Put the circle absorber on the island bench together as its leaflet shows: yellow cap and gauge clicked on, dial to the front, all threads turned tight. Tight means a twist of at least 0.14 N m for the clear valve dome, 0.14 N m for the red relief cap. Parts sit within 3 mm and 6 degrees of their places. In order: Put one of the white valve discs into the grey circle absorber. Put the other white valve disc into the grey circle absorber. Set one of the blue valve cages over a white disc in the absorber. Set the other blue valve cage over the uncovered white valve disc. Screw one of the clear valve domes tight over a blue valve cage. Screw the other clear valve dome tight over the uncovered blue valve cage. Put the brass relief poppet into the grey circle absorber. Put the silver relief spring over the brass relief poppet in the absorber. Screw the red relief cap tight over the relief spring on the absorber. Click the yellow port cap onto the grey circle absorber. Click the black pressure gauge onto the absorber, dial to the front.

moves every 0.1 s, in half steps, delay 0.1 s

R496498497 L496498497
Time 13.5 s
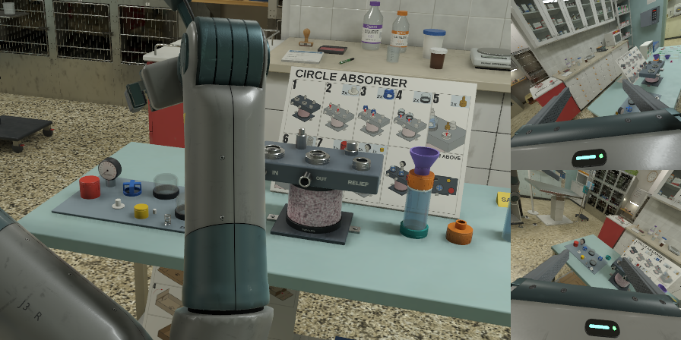C521 R477548455476535591592477533128e487600357 L363529560581520555552517416128e269589540

B505500500
B516500500
L499500504 B530499499
R502502510 B541499499
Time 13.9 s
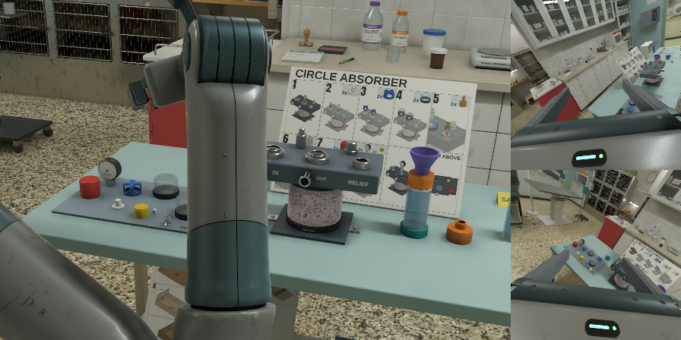C521 R479547459477534591592477532128e490600363 L365528565581520555552517416128e272589546

B545499499
B541500499
B531500499
B516500500
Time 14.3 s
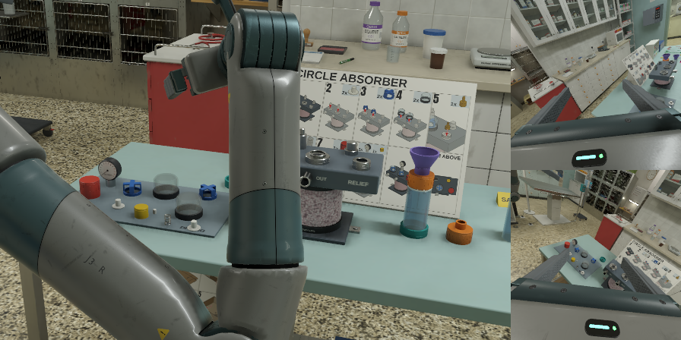C521 R488548477477535591592478532128e497600378 L374530583581521554552517416128e280589562

L490492486
hold
hold
hold
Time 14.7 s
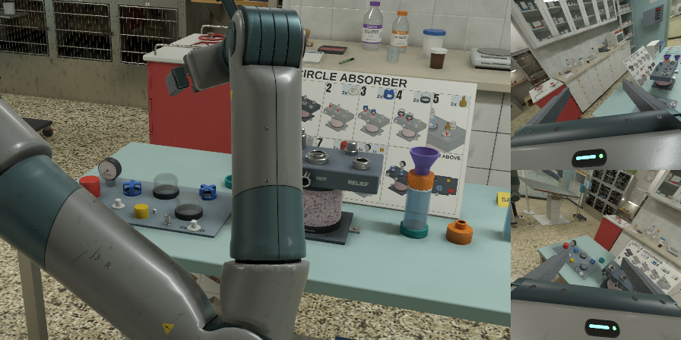C521 R487547476477534591592477532128e497601379 L373528581581520555552518416128e280588562

hold
hold
R497496495
hold
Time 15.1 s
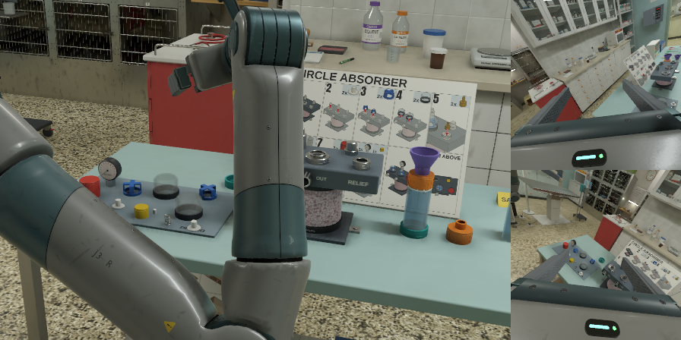C521 R487548477477535591592477532128e497600379 L374529583581520554552517416128e280589562

hold
hold
hold
hold
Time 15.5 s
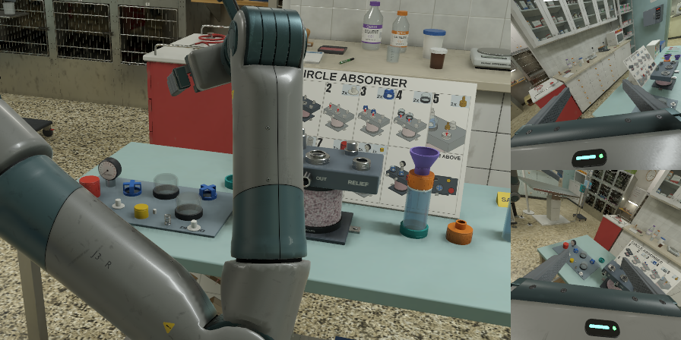C521 R487548477477535591592477532128e497600379 L374529583581520554552517416128e280589562

R496498499
R496500501500500502500
R495502505499500504500
R494504511499498506500e502504512
R494504515499498508500e505506519
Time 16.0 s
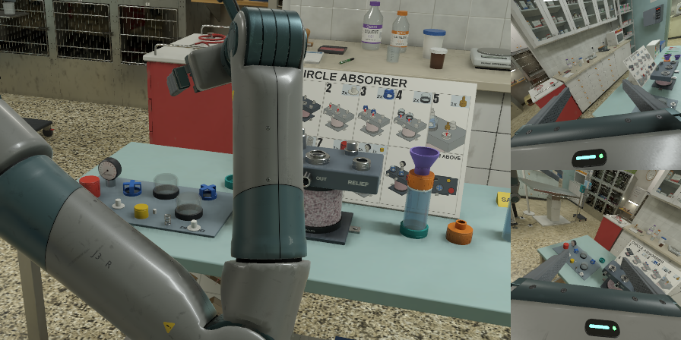C521 R487548478476534591592479532128e497601379 L374529583581520554552517416128e280589562

R491506521498498510500e504508523
R488508526496498512500e506508527
R485510530496498514500e507508531
R484512536496496515500e507510535
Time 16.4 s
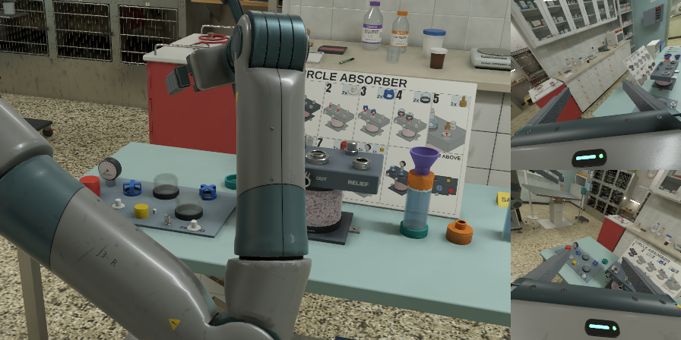C521 R486549481473534590593484534128e498602382 L374529583581520554552517416128e280589562

R482514540495496517500e508510540
R479514545493496517500e509510544
R474516551493496519500e509508548
R469516554491494519500e510508554
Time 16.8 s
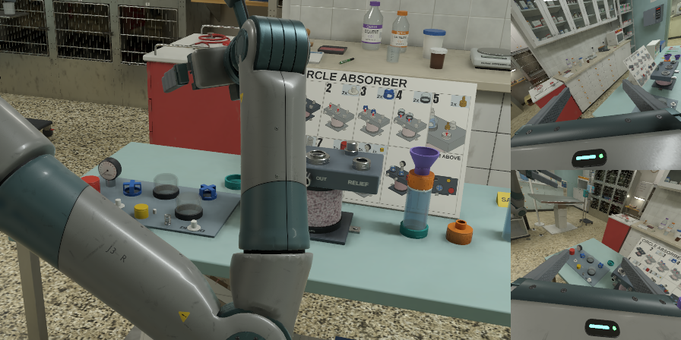C521 R483552489467535588593496537128e499604390 L374529583581520554552517416128e280589562

R464518559491494521500e509508558
R460518563489494520500e510506562
R453518566488494522500e510504566
R449516567486492522500e511502571
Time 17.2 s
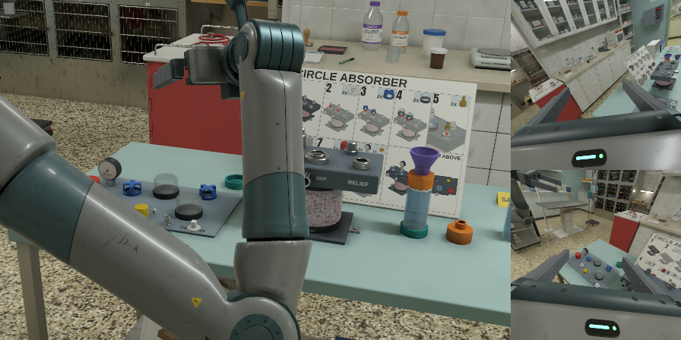C521 R478555498461535585592507539128e500604397 L374529583581520555552517416128e280589562

R444518570485492520500e512500577
R438518571483492520500e512496581
R434518573481492517500e511492583
R428518574481490517500e509488584
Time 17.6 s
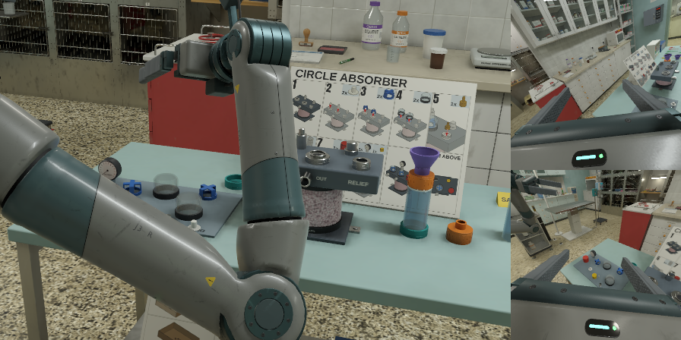C521 R469559509453538580588521542128e502604408 L374529583581520555552517416128e280589562

R422518573479490515500e509484586
R416520572477492515500e508480588
R414520570476492510500e510472591
R411522567476492508500e508470590
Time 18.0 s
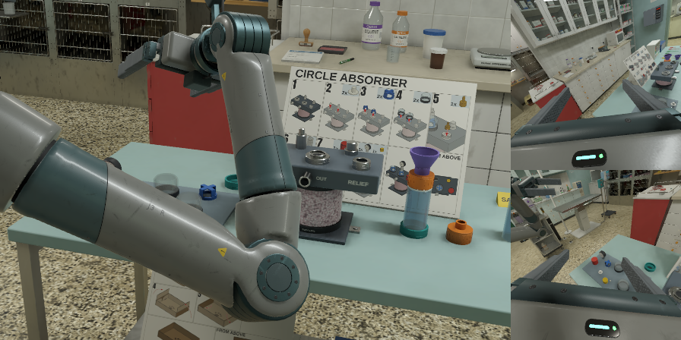C521 R457562521445543572584534543128e504602422 L374529583581520555552517416128e280589562

R409522563475494506500e506466590
R408526558475494504500e504460588
R408528554473496502500e502454587
R409532549474496498500e503450585
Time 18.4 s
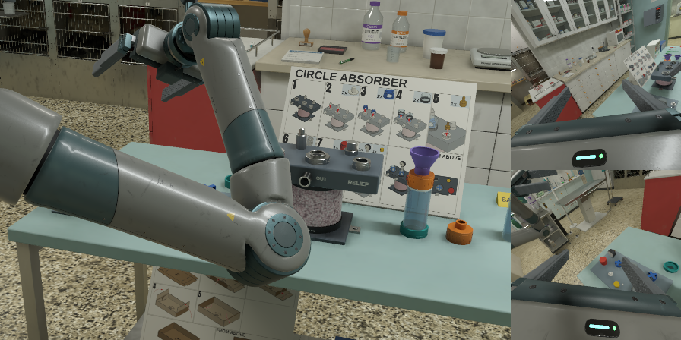C521 R443566531441550563581543541128e505596436 L374529583581520555552517416128e280589562

R414534545472498496500e501444585
R419538540473500492500e499440581
R423540537473502490500e498436579
R430544532476504488500e497434572
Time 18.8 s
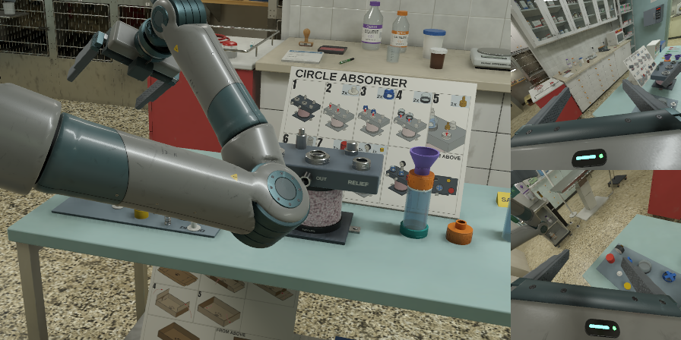C521 R428573540442562553582547534128e506585452 L374529583581520555552517416128e280589562

R437546527476506486500e498430566
R448548524476508484500e496430562
R456550519477508480500e495426560
R467552517479510478500e491426557
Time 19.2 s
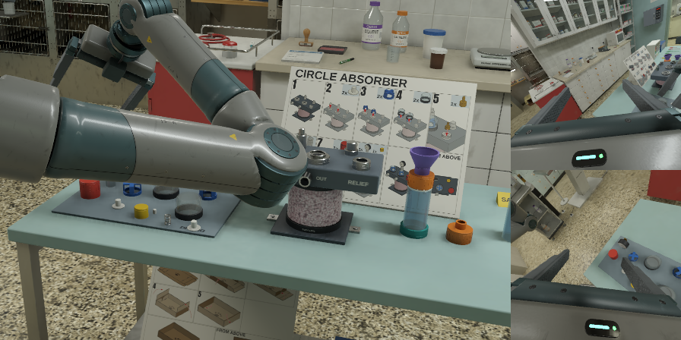C521 R419581544450574546587544525128e505574463 L374529583581520555552517416128e280589562

R475552514481512479500e492424549
R486550514483514477500e493424543
R496548512485514477500e490426541
R504546511485514477500e490430535
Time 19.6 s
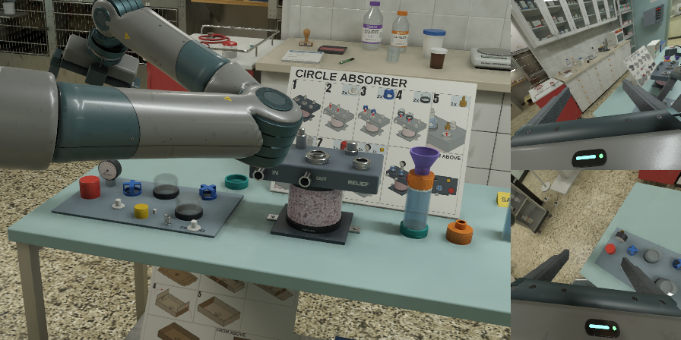C521 R415589547463583541593535514128e504562471 L373529583581520554552517416128e280589562

R513544508487516478500e491430529
R519542507489516478500e487432528
R525538506492516476500e490430525
R532534505492516476500e488438522
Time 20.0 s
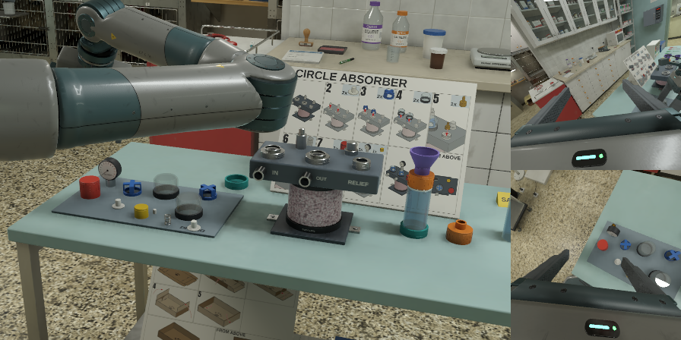C521 R418597549476590537597524504128e502551475 L373529583581520554552517416128e280589562

R536530504493516479500e487438518
R536526504495516481500e490442513
R538524502497514481500e488448512
R538518502497514483500e491452509
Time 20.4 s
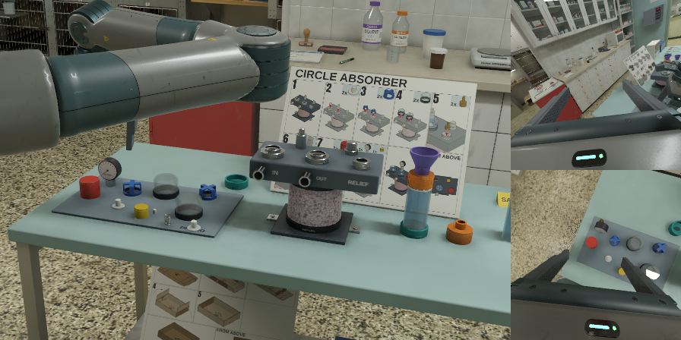C521 R424602550490593536599513495128e500541477 L373529583581520554552517416128e280589562

R536514502499512484500e491458509
R534512501498512486500e491466509
R530510501498510488500e491472509
R526506500500508490500e493476505
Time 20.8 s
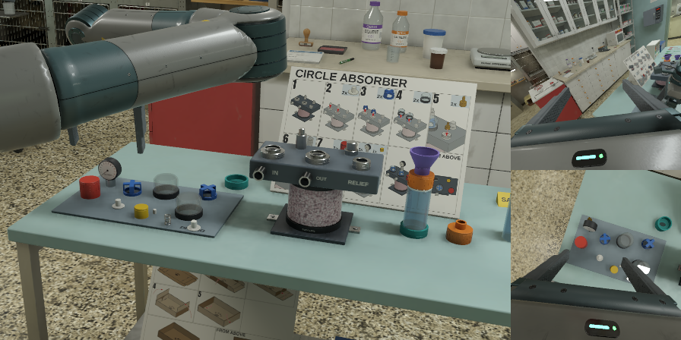C521 R429604550500594535599504489128e499535478 L373529583581520554552517416128e280589562

R522504499499508492500e493480505
R516502499e496482501
R512502498501504496500
hold
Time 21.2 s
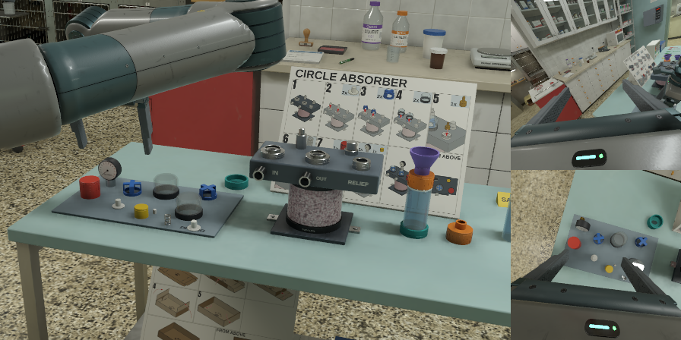C521 R432605551504594535599501485128e498532479 L373529583581520554552517416128e280589562

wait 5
R499496496
hold
hold
hold
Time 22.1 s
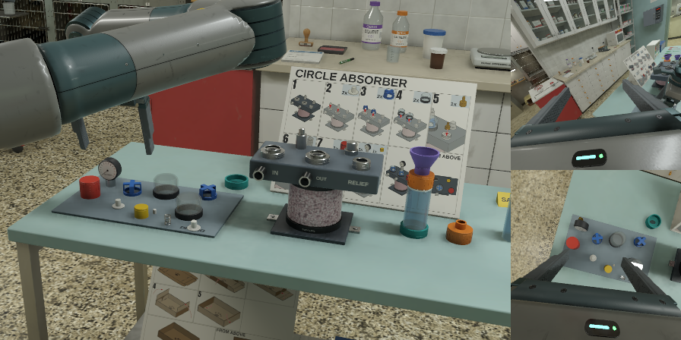C521 R433605550505593535599500485128e498531478 L373529583581520554552517416128e280589562

R501514496500500500460
R501532496500500500460
R501558496498500500460
R500574498500500500460
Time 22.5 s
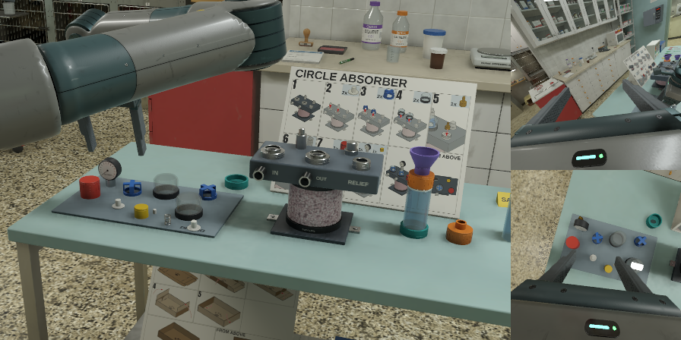C521 R433608550505594535599500485088e498534479 L373529583581520554552517416128e280589562

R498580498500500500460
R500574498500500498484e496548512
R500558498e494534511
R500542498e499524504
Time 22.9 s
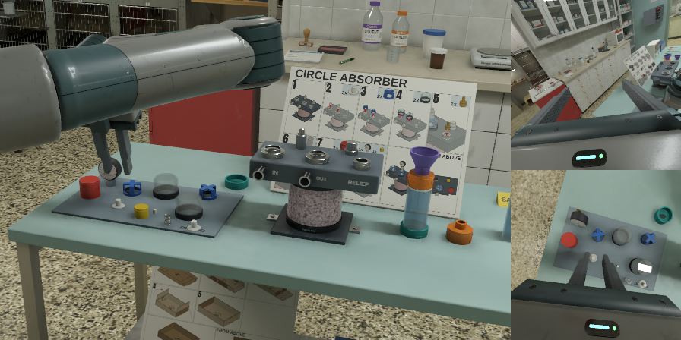C521 R433620550506594534599500485032e498541481 L373529583581520554552517416128e280588562

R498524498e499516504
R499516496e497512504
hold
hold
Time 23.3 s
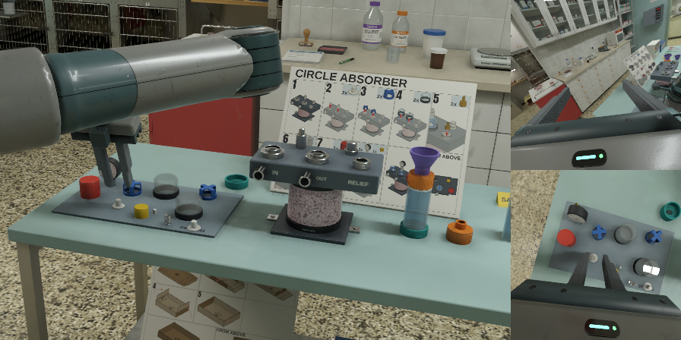C521 R433624550506594534599499485032e498543481 L373529583581520554552517416128e280589562

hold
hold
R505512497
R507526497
